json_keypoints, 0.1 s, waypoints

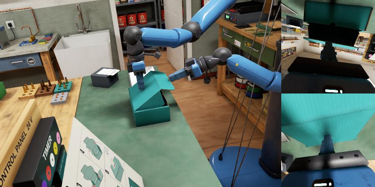R 652 58 1029, -3 0 -100, 3 100 0, 0. L 513 64 1046, 91 -21 -35, 23 97 0, 0. Base. Camera 765 1008 1493, -10 -88 -46, -98 17 -11
{"right": {"points": [655.9, 57.9, 1149.2, 651.6, 48.5, 1029.2, 652.1, 68.5, 1029.3]}, "left": {"points": [403.4, 89.6, 1087.7, 515.2, 73.7, 1045.9, 510.6, 54.2, 1045.9]}, "base": [0.0, 0.0, 0.000]}

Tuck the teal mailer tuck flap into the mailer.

{"right": {"points": [656.1, 58.3, 1147.1, 651.7, 48.7, 1027.2, 652.3, 68.7, 1027.2]}, "left": {"points": [403.5, 90.5, 1088.1, 515.3, 74.6, 1046.3, 510.7, 55.1, 1046.3]}, "base": [-0.1, 0.4, 0.000]}
